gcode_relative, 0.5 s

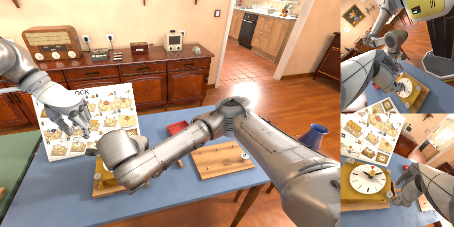R 534 -15 132, 3 -1 -100, 88 -47 3, 24, tips 14 22 134, 16 79 136, 6 47 80, -11 43 71. L 541 134 303, -1 -2 -100, 46 89 -2, 23, tips 14 -23 134, 16 -78 135, 6 -46 80, -10 -43 72. Base. Camera 139 -23 636, 76 -23 -61, -28 -96 0

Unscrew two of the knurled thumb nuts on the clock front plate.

T1 G91 G1 X-0.1 Y0.5 Z-3.2 A-0.2 B-0.4 C-1.9 S19.8
T1 M100 (thumb) 1.0 3.0 -0.2
T1 M100 (index) -0.6 2.1 0.2
T1 M100 (middle) 0.0 0.5 -0.3
T1 M100 (ring) 0.0 -0.2 -0.1
T2 G91 G1 X0.0 Y-2.7 Z-119.9 A-0.5 B0.3 C-55.9 S0.0
T2 M100 (thumb) 1.3 -11.3 -3.0
T2 M100 (index) 1.0 8.9 -3.1
T2 M100 (middle) 0.1 -0.2 -2.1
T2 M100 (ring) -0.5 -0.8 -1.9
